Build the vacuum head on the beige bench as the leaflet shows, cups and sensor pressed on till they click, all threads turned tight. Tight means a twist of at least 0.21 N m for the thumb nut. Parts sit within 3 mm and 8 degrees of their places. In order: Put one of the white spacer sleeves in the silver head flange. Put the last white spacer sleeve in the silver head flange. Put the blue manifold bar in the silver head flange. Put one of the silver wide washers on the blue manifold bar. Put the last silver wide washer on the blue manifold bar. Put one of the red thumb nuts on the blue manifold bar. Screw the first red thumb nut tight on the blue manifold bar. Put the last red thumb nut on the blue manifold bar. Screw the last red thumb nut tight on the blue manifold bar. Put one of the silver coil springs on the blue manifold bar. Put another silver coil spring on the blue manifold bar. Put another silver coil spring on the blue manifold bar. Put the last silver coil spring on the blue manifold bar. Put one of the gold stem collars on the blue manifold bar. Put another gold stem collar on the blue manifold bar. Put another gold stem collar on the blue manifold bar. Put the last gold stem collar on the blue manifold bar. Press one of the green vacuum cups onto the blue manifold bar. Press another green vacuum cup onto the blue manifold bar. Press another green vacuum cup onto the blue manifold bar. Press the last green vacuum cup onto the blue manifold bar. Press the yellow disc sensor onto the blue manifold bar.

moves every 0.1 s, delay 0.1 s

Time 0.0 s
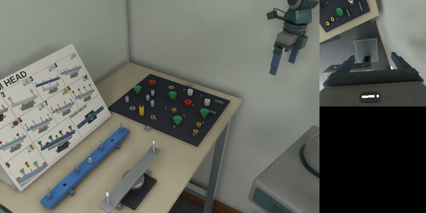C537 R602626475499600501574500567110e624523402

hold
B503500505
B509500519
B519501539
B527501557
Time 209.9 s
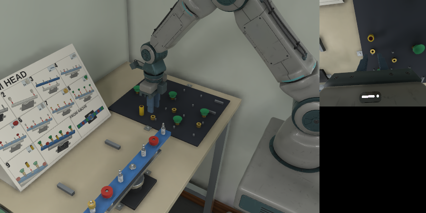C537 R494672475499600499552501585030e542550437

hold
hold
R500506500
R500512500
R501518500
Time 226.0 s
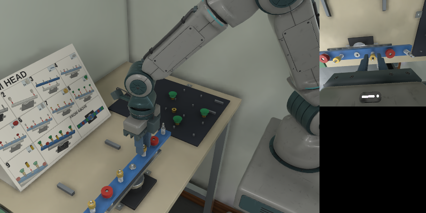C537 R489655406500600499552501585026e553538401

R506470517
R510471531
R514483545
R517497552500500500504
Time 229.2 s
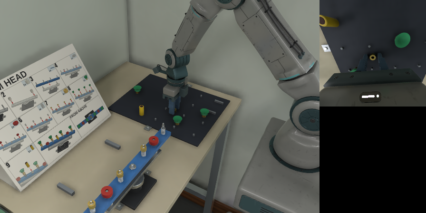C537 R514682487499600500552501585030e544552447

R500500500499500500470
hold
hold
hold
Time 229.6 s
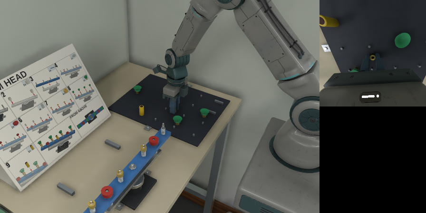C537 R514682487499600499552501585016e544552447

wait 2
R499491494
R497482487
R494472472e507480469
R492468459
R489466451
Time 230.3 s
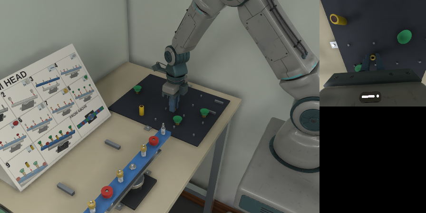C537 R513676482499600499552502585016e546548441

R490466450
R490467451
R490467450500500499500
R490467450
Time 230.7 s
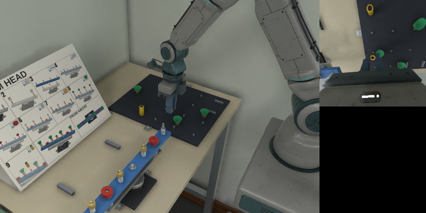C537 R509663462499600499552502585016e553538425

R490467450
R490469451
R490472454
R491482462
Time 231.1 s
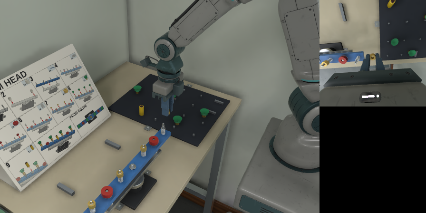C537 R506650442500600499552501586016e563532414

R494492472
R497504485
R499509494
R500508499
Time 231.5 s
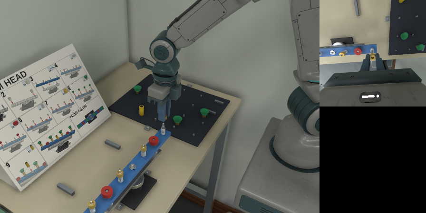C537 R503646430500600499552501585016e567530410

R500504500
hold
hold
hold
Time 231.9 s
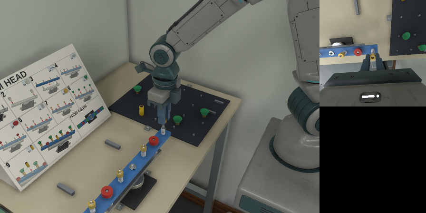C537 R503648430500600499552501586016e565531410

R500500500
R500502500
R499504500
R499506500
R500506500
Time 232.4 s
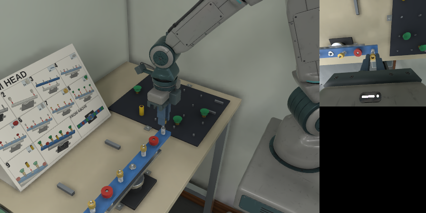C537 R503649429500600499552501586016e564531410

R501506500
R501505501
R500506501
R500506500
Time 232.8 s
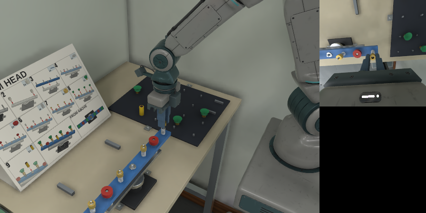C537 R503651430500600499552501586016e563532410

R500506500
R500506500
R500506500
R500505500
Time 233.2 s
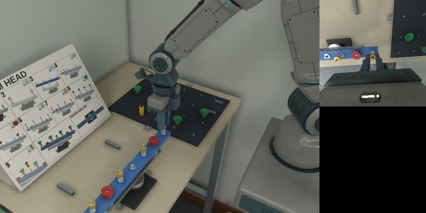C537 R503654430500600499552501585016e561533410

hold
hold
R500500500500500500510
hold
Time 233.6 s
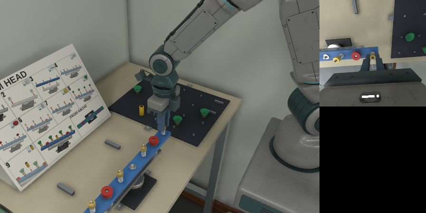C537 R503655430500600499552501585018e560533410

hold
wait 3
R501490501
R502480503
R504473511
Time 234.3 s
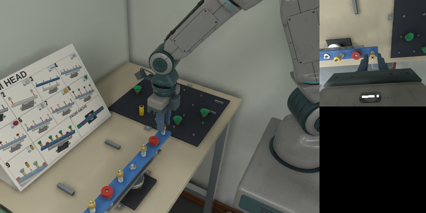C537 R503652430500600499552501586026e561533410

R508476521
R512492534
R515511542500500500520
R516527546
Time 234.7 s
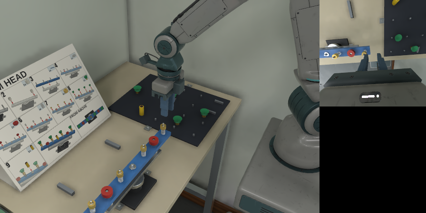C537 R507646439500600499552501586026e567530412

R516535545
R517538543e473515522
R516537541
R513534536
